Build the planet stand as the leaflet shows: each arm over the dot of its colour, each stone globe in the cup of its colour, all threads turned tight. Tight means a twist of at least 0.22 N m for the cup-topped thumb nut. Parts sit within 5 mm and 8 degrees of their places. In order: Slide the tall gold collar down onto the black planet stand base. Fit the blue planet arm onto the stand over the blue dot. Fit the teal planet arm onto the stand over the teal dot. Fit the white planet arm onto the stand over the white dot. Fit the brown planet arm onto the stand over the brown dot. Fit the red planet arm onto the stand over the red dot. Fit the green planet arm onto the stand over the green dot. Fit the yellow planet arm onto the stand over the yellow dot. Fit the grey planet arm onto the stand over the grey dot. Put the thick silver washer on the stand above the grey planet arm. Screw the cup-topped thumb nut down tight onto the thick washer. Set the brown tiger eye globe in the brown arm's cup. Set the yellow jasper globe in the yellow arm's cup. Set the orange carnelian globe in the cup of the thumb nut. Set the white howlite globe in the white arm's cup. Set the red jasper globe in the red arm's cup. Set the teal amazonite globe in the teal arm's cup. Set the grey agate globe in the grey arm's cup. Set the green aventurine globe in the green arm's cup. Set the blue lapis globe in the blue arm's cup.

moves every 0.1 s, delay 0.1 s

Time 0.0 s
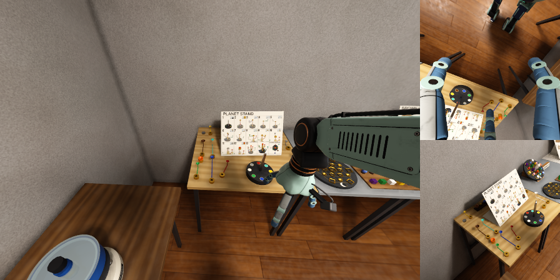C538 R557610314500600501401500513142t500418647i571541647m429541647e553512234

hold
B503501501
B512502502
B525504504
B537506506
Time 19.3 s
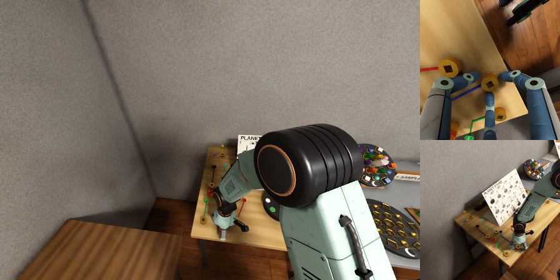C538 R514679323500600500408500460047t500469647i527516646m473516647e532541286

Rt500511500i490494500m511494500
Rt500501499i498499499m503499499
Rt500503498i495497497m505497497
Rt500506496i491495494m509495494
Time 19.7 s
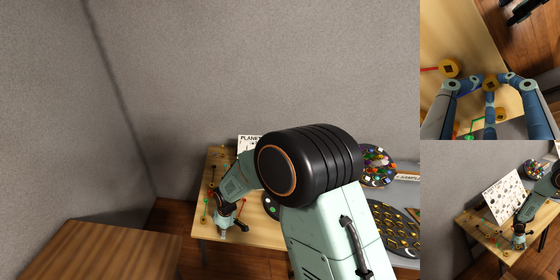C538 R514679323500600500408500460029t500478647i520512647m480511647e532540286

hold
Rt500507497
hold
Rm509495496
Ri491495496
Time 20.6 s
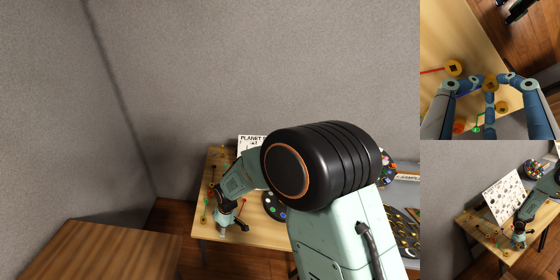C538 R515673323500600500404500471027t500479646i519511645m481510645e533538284

R512453503500538500500
R516456504500540499500
R520462506500539499500
R522466507500539500500
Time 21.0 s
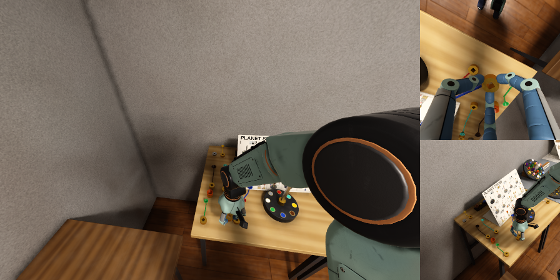C538 R520654325500600501404500527027t500479646i519511645m481510645e540527272

R525469508500540500500
R527473508500540499500
R529476509500540499500
R531479510500540500500
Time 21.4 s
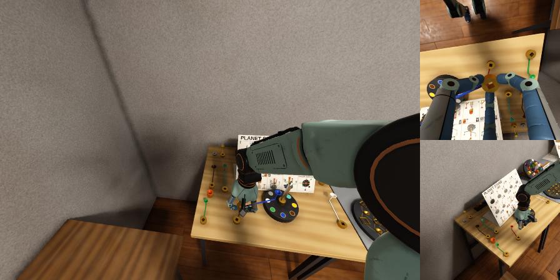C538 R532641328500600501436500577027t500479646i519511645m481510645e546522264

R532481511500540500500
R533483511500540499500
R533486511500539499500
R535488512500539499500
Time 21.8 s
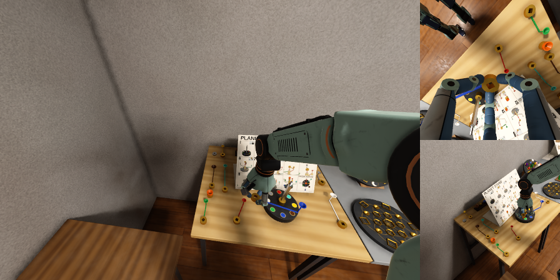C538 R546632333500600500491500600027t500479646i519511645m481510645e551521261

R536490513500539500500
R537491514500540500500
R538493515500540499500
R539495516500539499500
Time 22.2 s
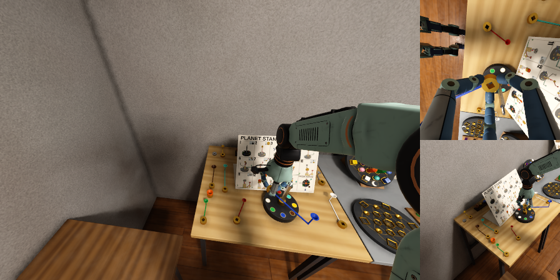C538 R562628338499600500549500587027t500479646i519511645m481510645e555522263

R541497518501539500500
R543499520501538500500
R538500518500532499500
R529501515500523499500
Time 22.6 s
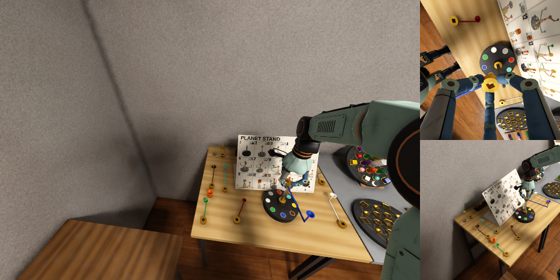C538 R580627346499600501589500546027t500479646i519511645m481510645e561525269

R517501509500514499500
R506501504
hold
hold
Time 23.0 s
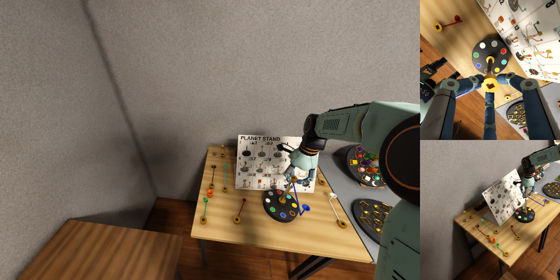C538 R587627350500600501595500530027t500479646i519511645m481510645e565529274

hold
R501500499501499501500
R502501499501498502500
R502502499
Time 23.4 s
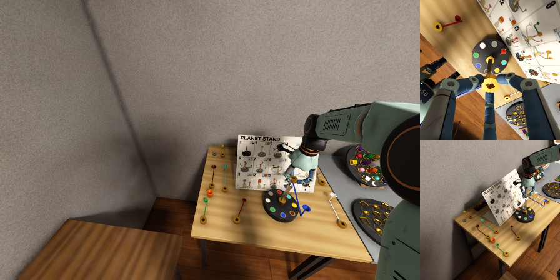C538 R587628349499600501595501531027t500479646i519511645m481510645e565528273

R501504500500499501500
R500506500
R499506500
R499505500
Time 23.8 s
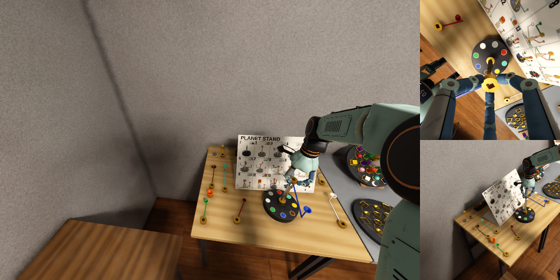C538 R587630349498600502595502532027t500479646i519511645m481510645e566529274

R500505500
R500506500
R500506500
R500505500
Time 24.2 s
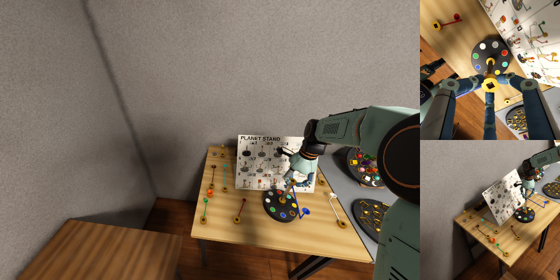C538 R587632349498600502595502532027t500479646i519511645m481510645e566530275

R500505500
R500506500
R500506500
R500505500
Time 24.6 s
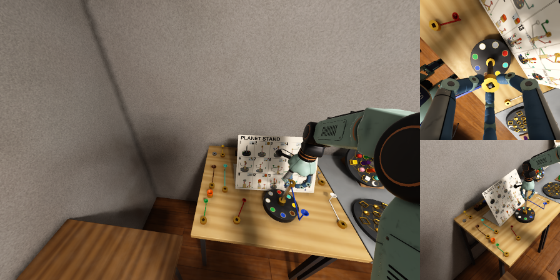C538 R587635349498600501595502532027t500479646i519511645m481510645e566530276

R500505500
R500506500
R500505500
R500503500
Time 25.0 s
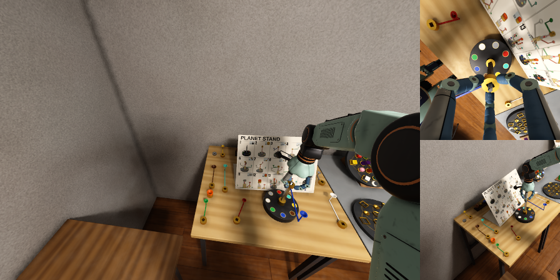C538 R587637349498600501595502532027t500479646i519511645m481510645e566531277

hold
hold
hold
R500515500500499500500i492495497m509496496
R500530500t500505498i494496498m508497497
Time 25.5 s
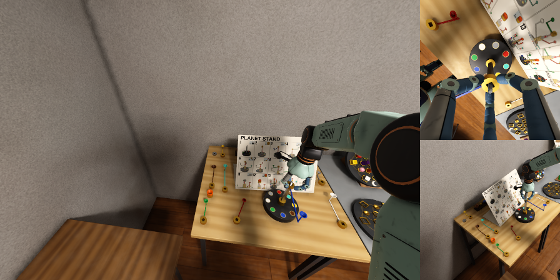C538 R587638349498600502595502532027t500479646i519511645m481510645e566531277

R499536501m507498498
R499533501499499500500t500504498i495497498m506498498
R500522501493499500500m505498498
R501510503487500501500t500503499i496498499
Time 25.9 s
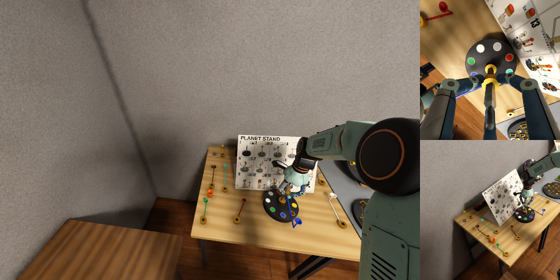C538 R587652349498600501594502533028t500479645i520511645m481511646e568537283

R501505503484500502500t500502499i496498499m504498498
R501505503483500503500t500503499m505498498
R501505503483500502500i497499499
R501505504483500502500
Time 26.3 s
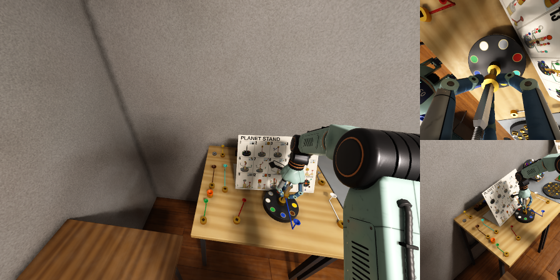C538 R587655350495597478594512532028t500479646i520510646m480511646e570548293

R500506504483500502500
R500508504484500502500
R501515502490500501500
R501522501
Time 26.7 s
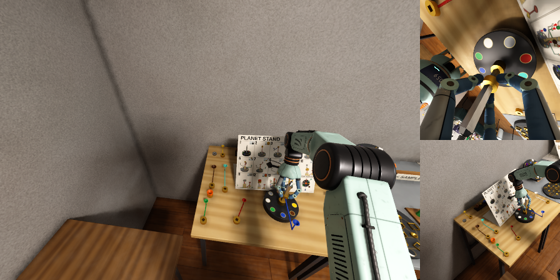C538 R587657351492589455593523528030t500478646i519510645m479511646e572564303

R500517500t500505498m508496497
R500509500i496500499
hold
Rt500506498
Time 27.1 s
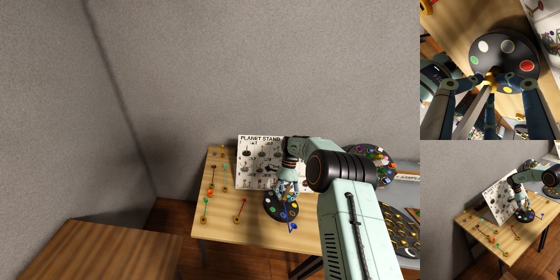C538 R587664351491588452593524527030t500478646i519510645m479512646e573570306

R500502500t500507497m509495496
Rm510495496
R500500500
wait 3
R500500500
Rm509493496
hold
hold
Rt500506498
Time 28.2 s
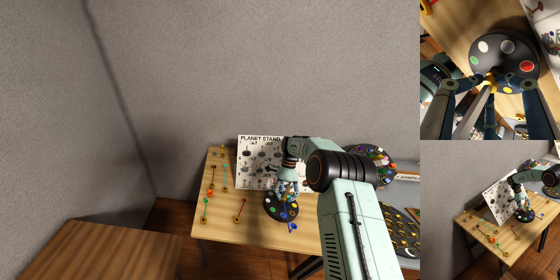C538 R587664351491588453593524527029t500478646i519510645m479512646e573570306

Rt500503499i498500500m504497498
Rt500499500i501500500m500501500
Rt500498500i502501500m498501500
Rt500496500i504502500m496502500
Rt500493500i507504501m495503500
Ri507505501
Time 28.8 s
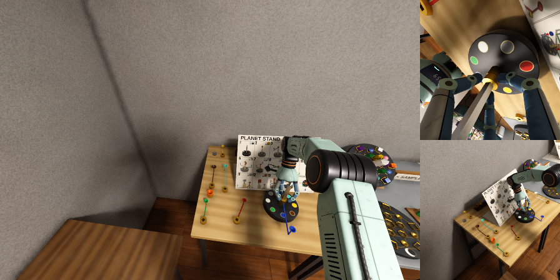C538 R587664351491588453593524527035t500475646i521511645m476513647e573570306

Ri504503501m498502500
Ri502502501
hold
hold
R500493500
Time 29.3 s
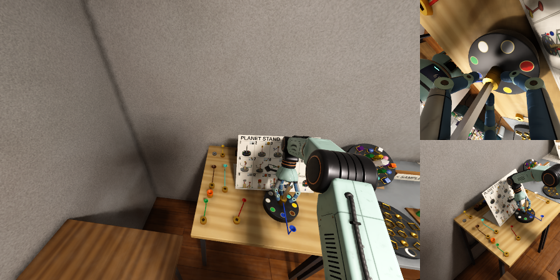C538 R587664351491588452593524527046t500469646i527515646m473516647e573570306

R500482500
R501468499502498501500
R501457499504496502500
R500449500506493503500
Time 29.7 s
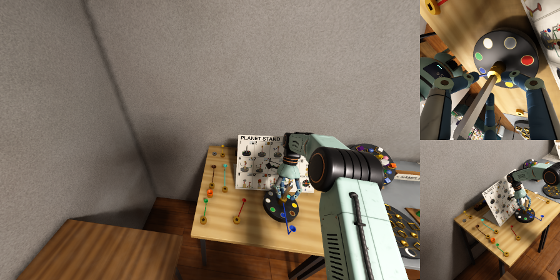C538 R587657350491588453593524528046t500469646i527515646m473516647e572565303

R499447501507491503500
R497448502507490503500
R494452504506490503500
R488465507505490503500
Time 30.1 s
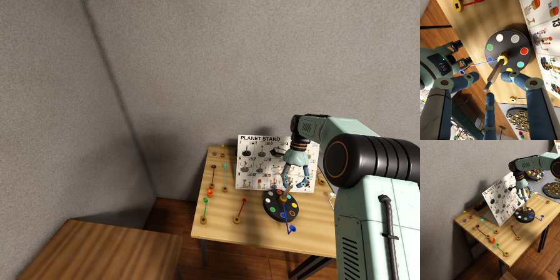C538 R587634351493592462587524542046t500469646i527515646m473516647e570550295

R480481509505491503500
R468502513506490502500
R455519516508487503500
R448530517509485503500
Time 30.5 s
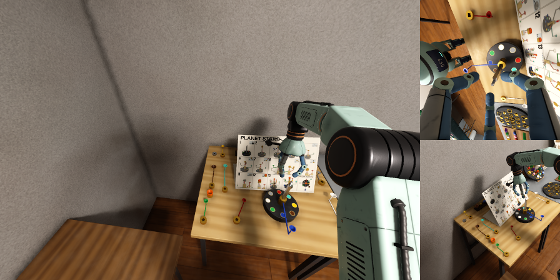C538 R578625355495595469579523557046t500469646i527515646m473516647e565545292

R446535517510484503500
R447538516510483502500
R448538515510483502500
R448539515510484502500
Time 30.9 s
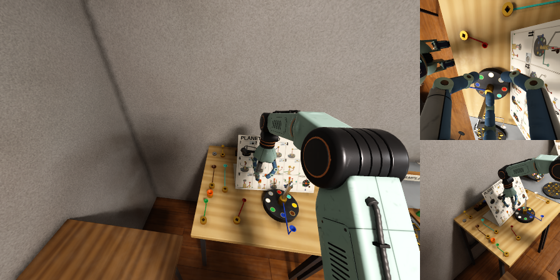C538 R555640363498598481562516577046t500469646i527515646m473516647e555546294

R449539514510486501500
R451538514509487500500
R454537512507489500500
R463531510505494500500
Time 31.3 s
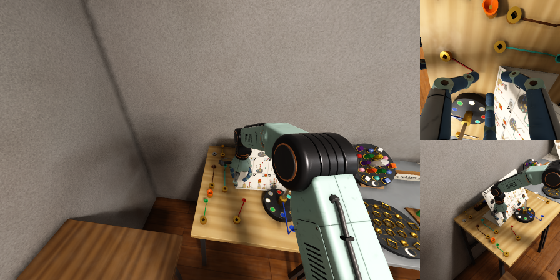C538 R533657370500600495543505590046t500469646i527515646m473516647e544552298

R476523507504498500500
R488513504
R496505501
R499501500
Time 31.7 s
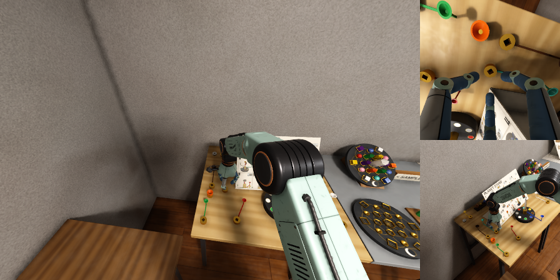C538 R521667373500600500537500593046t500469646i527515646m473516647e537559302

hold
hold
R500506500
R500516500
R500522500
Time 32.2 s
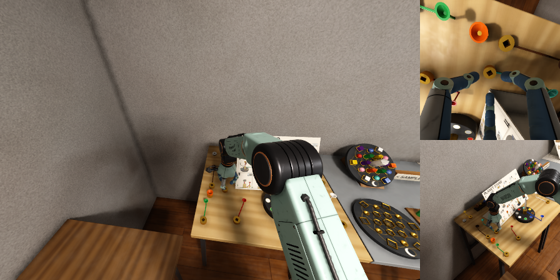C538 R521668374500600500537500593046t500469646i527515646m473516647e537559302

R500523501
R500519500
R500513500
R500507500
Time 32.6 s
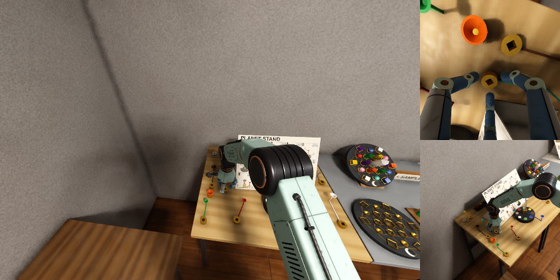C538 R521677374500600500537500593046t500469646i527515646m473516647e536565305

hold
hold
Rm501499500
Rt500511500i490494500m510494500
hold
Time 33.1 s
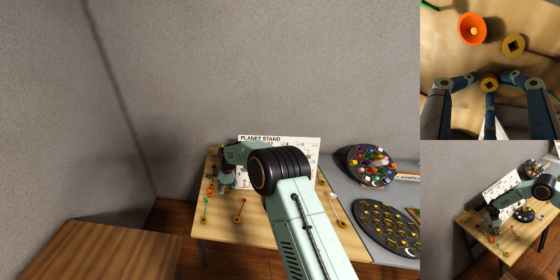C538 R521679374500600500537500593046t500469646i527515646m473516647e536566305

Rt500511500i490494500m510494500
Rt500501499i498499499m503498498
Rt500503498i495497497m507496496
Rt500507496i490494494m511494494
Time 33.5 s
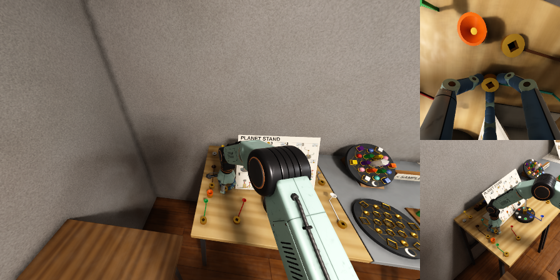C538 R521679374500600500537500593029t500478647i520511647m481511648e536566305

hold
hold
R501484499m509495495
R501466498
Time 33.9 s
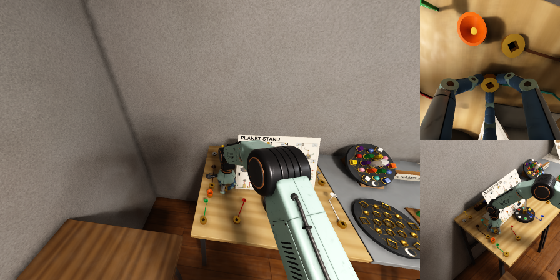C538 R521679374500600500537500593027t500478646i519511646m482510646e536566305

R501449494t500507497
R503440489499500500500m509495496
R507436484
R512438480
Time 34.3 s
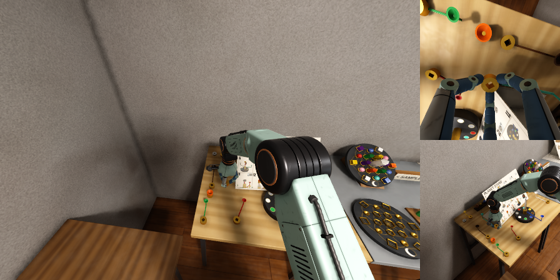C538 R521659371500600500537500593027t500478646i519511646m482510645e538553298

R521443477
R530447475
R541457475499505500500
R550467476500512500500
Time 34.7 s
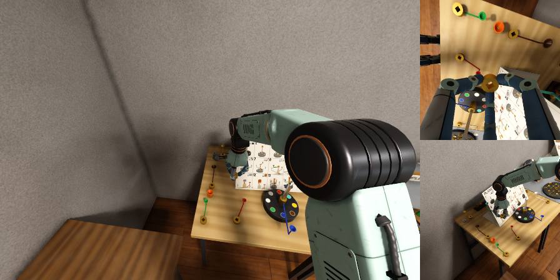C538 R530634361500600500537500593027t500479646i519511646m482510646e544535283

R558477479500523500500
R562487483500531500500
R565496488499536500500
R564502492499536500500
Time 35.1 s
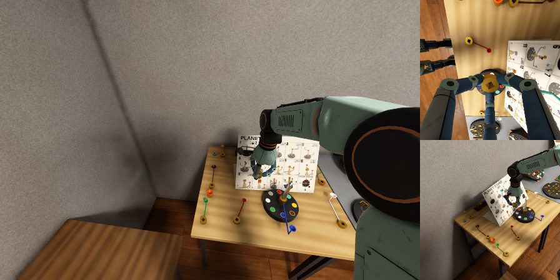C538 R554624352499600501564500577027t500479646i519511646m482510646e554526272

R561506496499533499500
R556508499500528499500
R541508500500519499500
R526506501500511499500
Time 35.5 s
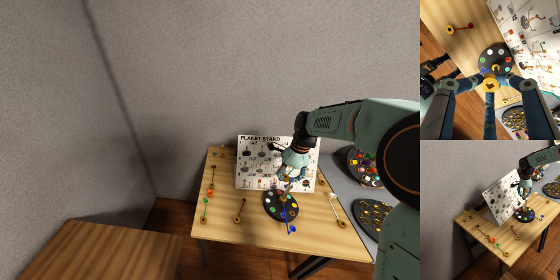C538 R580626349499600501593501537027t500479646i519511646m482510646e563527272

R512502501
hold
R500500500
hold
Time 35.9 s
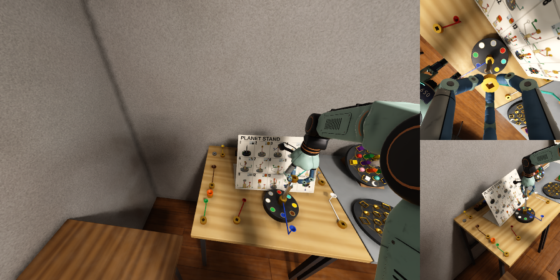C538 R588627350499600501596501528027t500479646i519511646m482510646e565529274

hold
R499501499501500500500
R499503498502499500500
R500504499
R500505500
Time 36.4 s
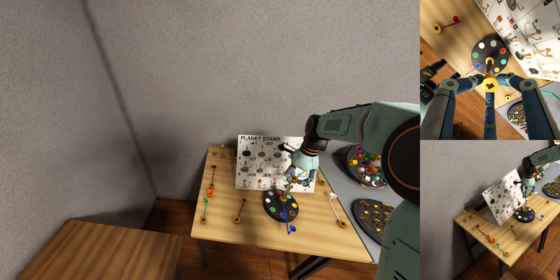C538 R587628349499600502596500528027t500479646i519511646m482510646e565528273

R500506500
R500505500
R500505500
R500505500i491493495m508495496
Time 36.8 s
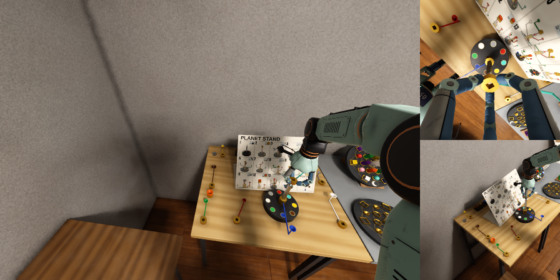C538 R588630349499600502596500529027t500479646i519511646m482510646e565529274

R500506500
R500506500
R500505500
R500505500
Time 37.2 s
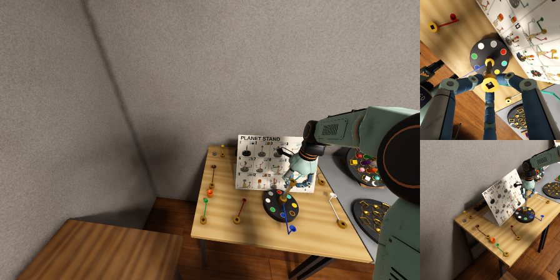C538 R588633349499600502596500529027t500478646i519510646m482510646e566530275

R500505500
R500505500
R500505500
R500505500
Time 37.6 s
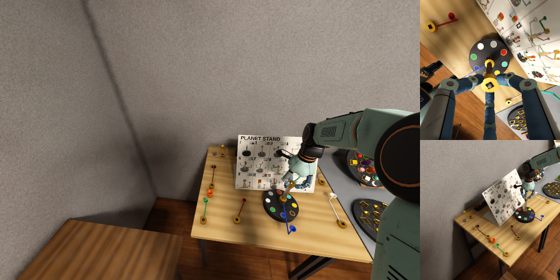C538 R588635349499600502596500529027t500478646i519510646m482510646e566530276

R500505500
R500506500
hold
hold
